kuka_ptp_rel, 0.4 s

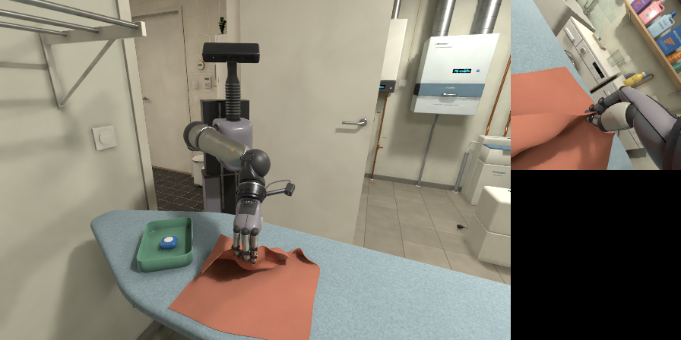R joints 108 12 55 42 -97 -59 67, 734 -152 944, 14 -8 -99, 86 -48 16, 0, tips 11 37 104, 19 43 106, 6 42 106, -11 38 102. Torso joints 678. Camera 1124 -288 1279, -88 33 -33, 34 94 1

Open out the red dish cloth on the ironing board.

PTP_REL {A1 -1.39, A2 -0.21, A3 -3.08, A4 -1.13, A5 -5.43, A6 6.13, A7 3.64}
